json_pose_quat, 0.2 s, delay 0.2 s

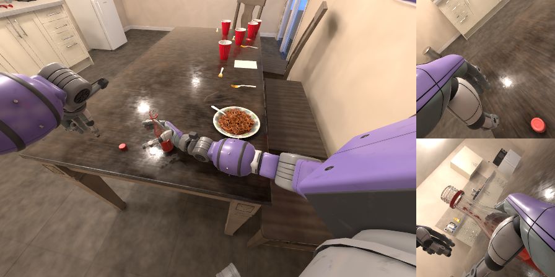R 611 -69 96, 33 94 5, 94 -34 3, 94, tips 15 -13 123, 21 97 125, 4 96 125, -12 96 121. L 687 89 134, 0 0 -100, -82 -58 0, 47, tips 15 -16 125, 24 -77 125, 6 -78 126, -10 -41 66. Camera 164 -44 506, 55 -37 -75, -56 -83 0
{"right": {"position": [0.611, -0.069, 0.096], "rotation": [0.410, -0.558, -0.405, -0.597], "gripper": 0.094, "thumb": [0.015, -0.013, 0.123], "index": [0.021, 0.097, 0.125], "middle": [0.004, 0.096, 0.125], "ring": [-0.012, 0.096, 0.121]}, "left": {"position": [0.687, 0.089, 0.134], "rotation": [0.002, 0.888, -0.460, -0.001], "gripper": 0.047, "thumb": [0.015, -0.016, 0.125], "index": [0.024, -0.077, 0.125], "middle": [0.006, -0.078, 0.126], "ring": [-0.010, -0.041, 0.066]}}

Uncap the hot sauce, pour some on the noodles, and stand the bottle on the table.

{"right": {"position": [0.602, -0.092, 0.098], "thumb": [0.015, -0.012, 0.123], "index": [0.021, 0.096, 0.126]}, "left": {"gripper": 0.046, "middle": [0.006, -0.078, 0.125]}}
